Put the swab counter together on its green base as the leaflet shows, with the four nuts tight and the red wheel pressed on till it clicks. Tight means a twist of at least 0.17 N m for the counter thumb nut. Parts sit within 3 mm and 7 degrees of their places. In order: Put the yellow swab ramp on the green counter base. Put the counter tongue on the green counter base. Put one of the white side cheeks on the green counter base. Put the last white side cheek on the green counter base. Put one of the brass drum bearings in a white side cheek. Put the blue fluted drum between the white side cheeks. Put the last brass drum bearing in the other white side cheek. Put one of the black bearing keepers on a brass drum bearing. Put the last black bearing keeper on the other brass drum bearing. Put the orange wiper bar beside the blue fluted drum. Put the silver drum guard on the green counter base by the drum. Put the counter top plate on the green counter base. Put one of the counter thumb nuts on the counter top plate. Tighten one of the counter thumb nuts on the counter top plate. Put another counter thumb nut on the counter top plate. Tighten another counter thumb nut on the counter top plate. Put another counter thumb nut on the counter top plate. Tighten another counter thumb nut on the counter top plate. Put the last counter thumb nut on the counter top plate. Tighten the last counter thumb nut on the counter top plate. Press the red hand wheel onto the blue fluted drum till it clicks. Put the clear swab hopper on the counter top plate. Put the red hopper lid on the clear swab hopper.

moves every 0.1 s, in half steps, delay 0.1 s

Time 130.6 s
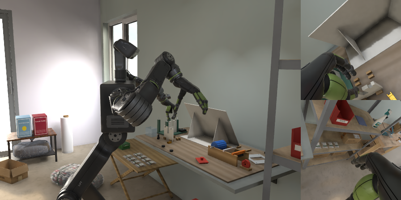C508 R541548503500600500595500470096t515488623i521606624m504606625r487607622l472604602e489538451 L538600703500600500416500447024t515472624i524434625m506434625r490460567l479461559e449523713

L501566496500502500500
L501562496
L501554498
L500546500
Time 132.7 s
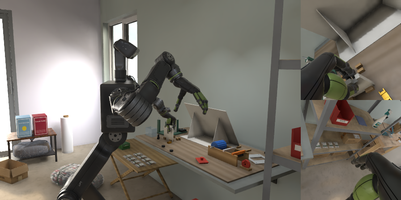C508 R541548503500600500595500470096t515488623i521606624m504606625r487607622l472604602e489538452 L538621702500600500415499448005t515466625i524446626m506445626r490460565l479461558e457534716

Li496515494m499513493r500500497l501500497
Lr500500497
Lr500500497l500500498
Lr500500497l500500498
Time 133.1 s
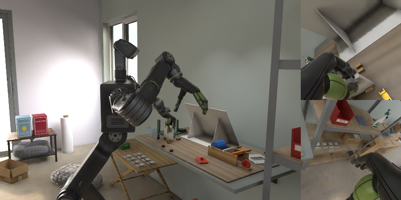C508 R541548503500600500595500470096t515488623i521606624m504606625r487607622l472604602e489538452 L538621702500600500415499448004t515465624i525446626m505445625r490460561l479461555e457534716

hold
Li495515493r500499497l500499498
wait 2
L498478499r499499499l500499499
L498456499
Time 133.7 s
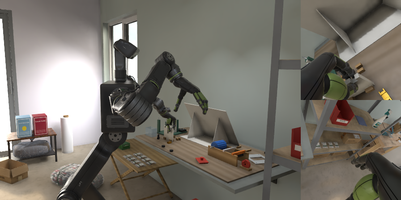C508 R541548503500600500595500470096t515488623i521606624m504606625r487607622l472604602e489538452 L538621702500600500415499448004t515465624i524446626m505445625r491459557l479460552e457534716

L498442499
L494436498500504500500r500499499l500499499
L476438506500518500500
L459446515500532500500
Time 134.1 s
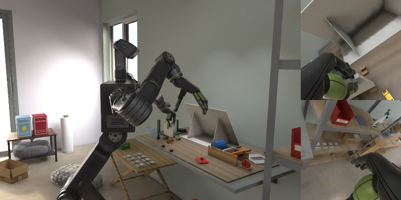C508 R541548503500600500595500470096t515488623i521606624m504606625r487607622l472604602e489538452 L538611702500600500414500448004t514465624i524446626m505445625r490458557l478459551e453528715

L460460517500532500500
L469474514500524500500
L476482513500520500500
L477484511500518500500
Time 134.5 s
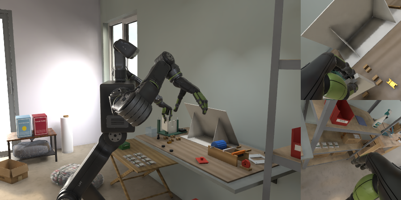C508 R541548503500600500595500470096t515488623i521606624m504606625r487607622l472604602e489538452 L530602706500600500405500467004t514465624i524446626m505445625r490458556l478458551e444513708

L477484511500518500500
L474484512497518501500e549408454
L479482518500518500500e600384436
L486482521503516499500e639394427
